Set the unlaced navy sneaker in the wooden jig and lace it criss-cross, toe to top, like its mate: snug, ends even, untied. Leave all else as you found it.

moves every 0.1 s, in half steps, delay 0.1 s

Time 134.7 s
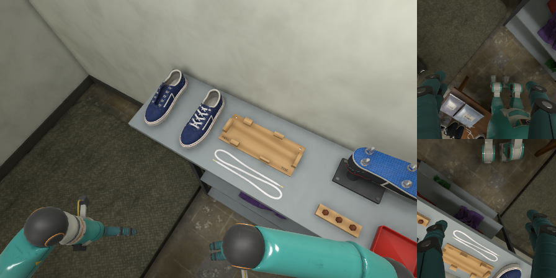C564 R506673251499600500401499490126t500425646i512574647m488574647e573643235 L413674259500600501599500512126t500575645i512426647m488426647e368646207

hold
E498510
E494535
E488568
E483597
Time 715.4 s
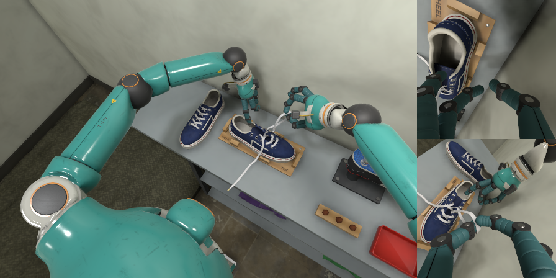C564 R547662347457568560502435576014t500484646i512492634m488537646e583613239 L524696374531595495522498598038t500513645i512427647m488489646e438631346

R511522514
R509520513
R508516512
R505510508e496502509
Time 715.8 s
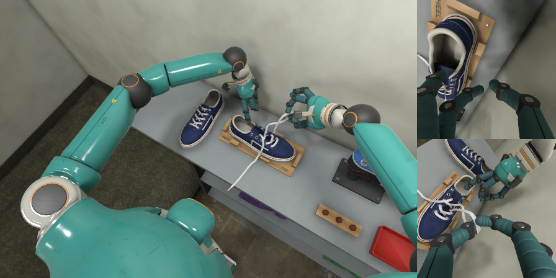C564 R550666349457568560502435576014t500484646i512492634m488537646e583617242 L524696374531595495522498598038t500513645i512427647m488489646e438631346

R502508506e497498507
hold
hold
hold
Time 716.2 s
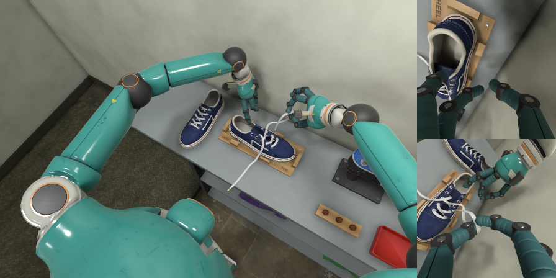C564 R550667350457568560502435576014t500484646i512492634m488537646e582617242 L524696374531595495522498598038t500513645i512427647m488489646e438631347

hold
hold
hold
hold
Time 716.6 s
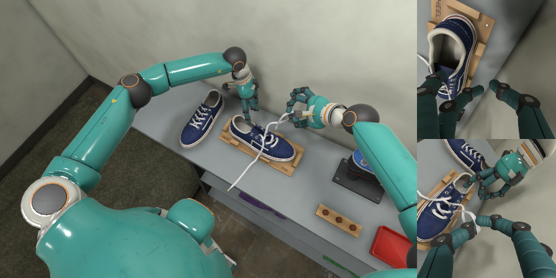C564 R550667350457568560502435576014t500484646i512492634m488537646e582617242 L524696374531595495522498598038t500513645i512427647m488489646e438631347

hold
hold
hold
hold
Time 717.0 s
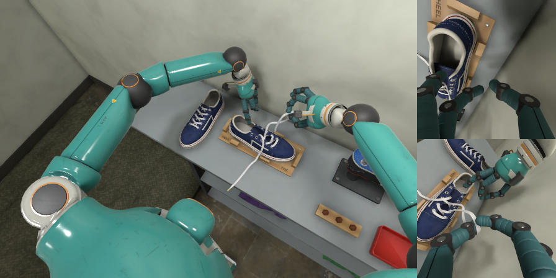C564 R550667350457568560502435576014t500484646i512492634m488537646e582617242 L524696374531595495522498598038t500513645i512427647m488489646e438631347

hold
hold
hold
hold
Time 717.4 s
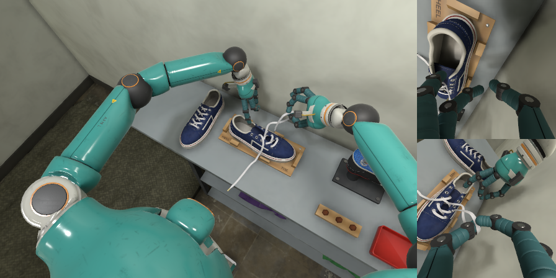C564 R550667350457568560502435576014t500484646i512492634m488537646e582617242 L524696374531595495522498598038t500513645i512427647m488489646e438631347

hold
hold
hold
hold
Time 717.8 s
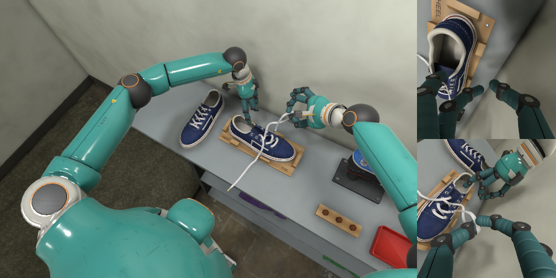C564 R550667350457568560502435576014t500484646i512492634m488537646e582617242 L524696374531595495522498598038t500513645i512427647m488489646e438631347

hold
hold
hold
hold
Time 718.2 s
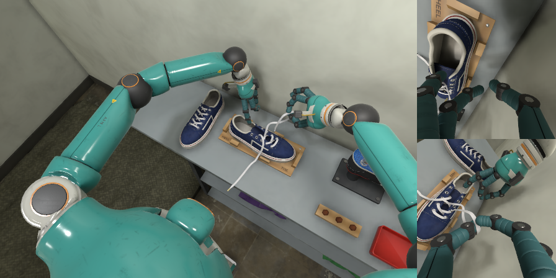C564 R550667350457568560502435576014t500484646i512492634m488537646e582617242 L524696374531595495522498598038t500513645i512427647m488489646e438631347

hold
hold
hold
hold
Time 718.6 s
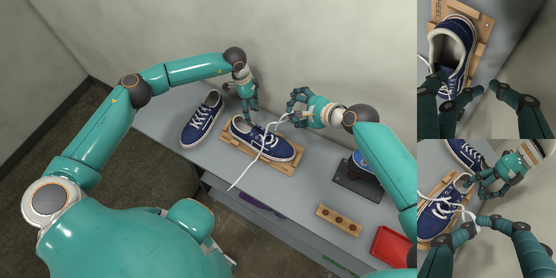C564 R550667350457568560502435576014t500484646i512492634m488537646e582617242 L524696374531595495522498598038t500513645i512427647m488489646e438631347

hold
hold
hold
hold
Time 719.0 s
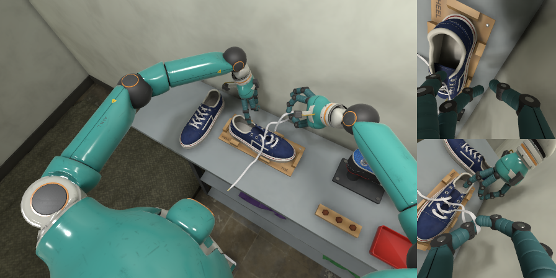C564 R550667350457568560502435576014t500484646i512492634m488537646e582617242 L524696374531595495522498598038t500513645i512427647m488489646e438631347

hold
hold
hold
hold
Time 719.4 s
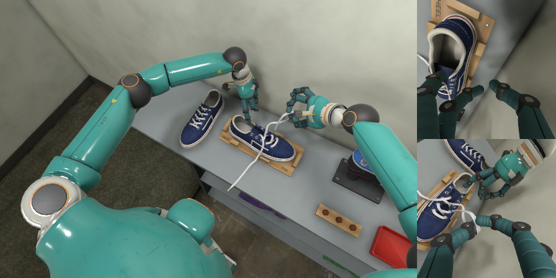C564 R550667350457568560502435576014t500484646i512492634m488537646e582617242 L524696374531595495522498598038t500513645i512427647m488489646e438631347

hold
hold
hold
hold
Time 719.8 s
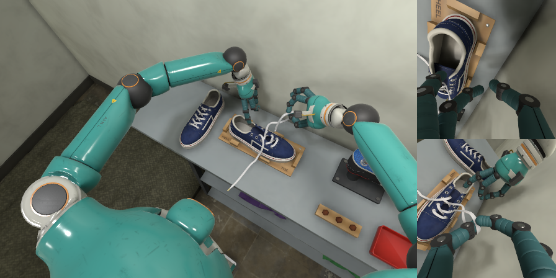C564 R550667350457568560502435576014t500484646i512492634m488537646e582617242 L524696374531595495522498598038t500513645i512427647m488489646e438631347

hold
hold
hold
hold
hold
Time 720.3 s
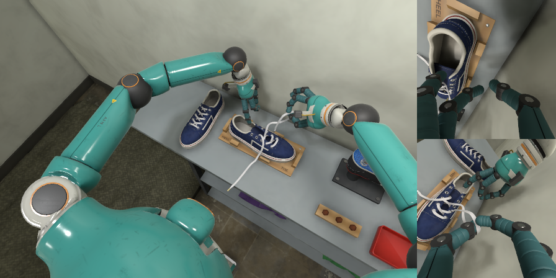C564 R550667350457568560502435576014t500484646i512492634m488537646e582617242 L524696374531595495522498598038t500513645i512427647m488489646e438631347

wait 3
R498502501
R497502502
R497502502
R495502503
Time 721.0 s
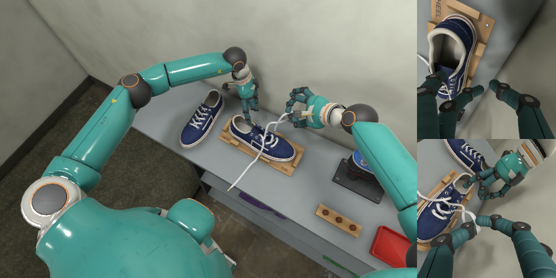C564 R549668350457568560502435576014t500484646i512492634m488537646e582617243 L524696374531595495522498598038t500513645i512427647m488489646e438631347

R493504504
R493506504
R493506504
R493504504
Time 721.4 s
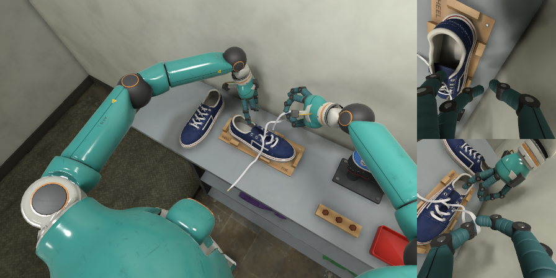C564 R548669351457568560502435576014t500484646i512492634m488537646e582617244 L524696374531595495522498598038t500513645i512427647m488489646e438631347

R493504504
R495504503
R495504503
hold
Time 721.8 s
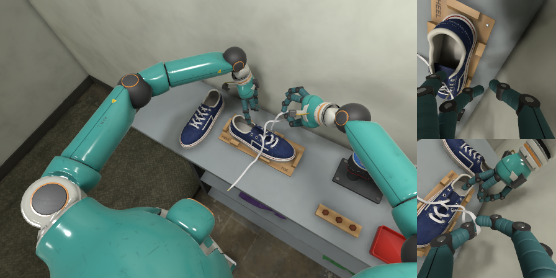C564 R547670352457568560502435576014t500484646i512492634m488537646e581618245 L524696374531595495522498598038t500513645i512427647m488489646e438631347

hold
R500500500
hold
hold
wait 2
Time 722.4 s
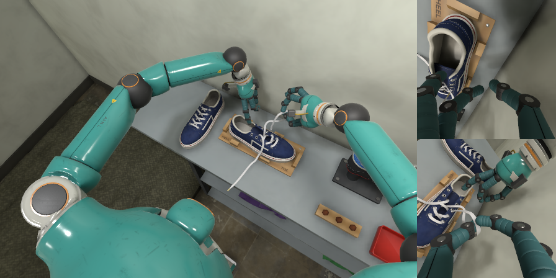C564 R546670352457568560502435576014t500484646i512492634m488537646e581618245 L524696374531595495522498598038t500513645i512427647m488489646e438631347

R498500501
R498502501
R498502501
R498504501
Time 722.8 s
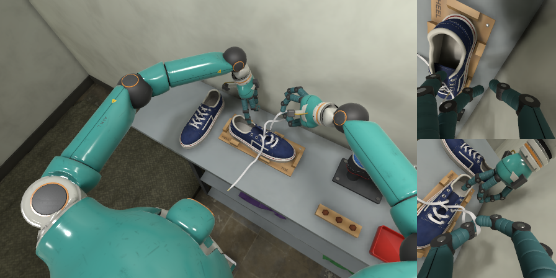C564 R546670352457568560502435576014t500484646i512492634m488537646e581618245 L524696374531595495522498598038t500513645i512427647m488489646e438631347

hold
R497504502
hold
R497504502
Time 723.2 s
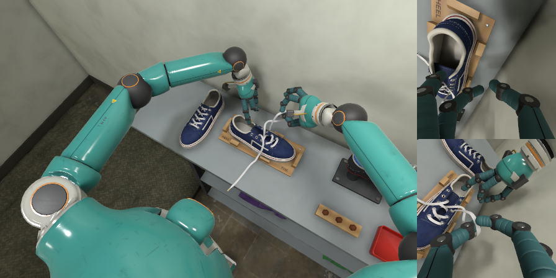C564 R546671353457568560502435576014t500484646i512492634m488537646e581618246 L524696374531595495522498598038t500513645i512427647m488489646e438631347

hold
hold
hold
R499500498
hold
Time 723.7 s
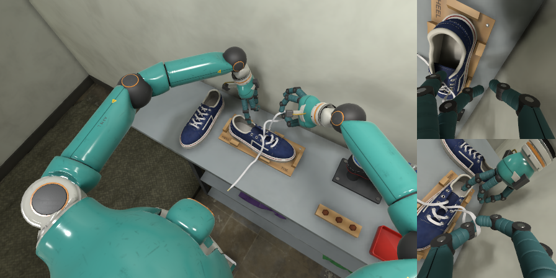C564 R545671353457568560502435576014t500484646i512492634m488537646e581618246 L524696374531595495522498598038t500513645i512427647m488489646e438631347

hold
hold
hold
hold
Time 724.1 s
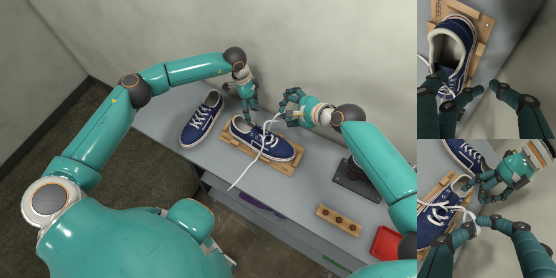C564 R545671353457568560502435576014t500484646i512492634m488537646e581618246 L524696374531595495522498598038t500513645i512427647m488489646e438631347

hold
R501500502
hold
hold
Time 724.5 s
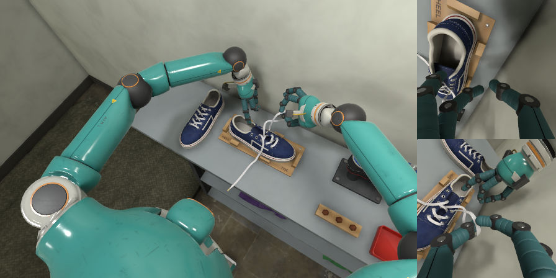C564 R545671353457568560502435576014t500484646i512492634m488537646e581618246 L524696374531595495522498598038t500513645i512427647m488489646e438631347

R500502500
R500504500
R499504503
R499506503
R498506501
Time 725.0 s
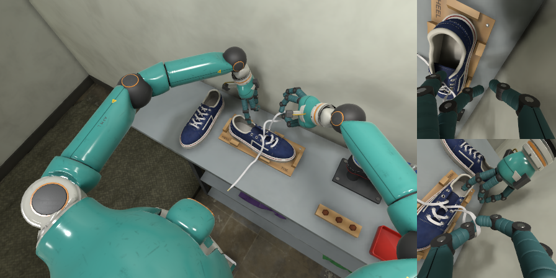C564 R545672353457568560501435576014t500484646i512492634m488537646e581619246 L524696374531595495522498598038t500513645i512427647m488489646e438631347

R500504500
R500502500
R500502500
R500502500
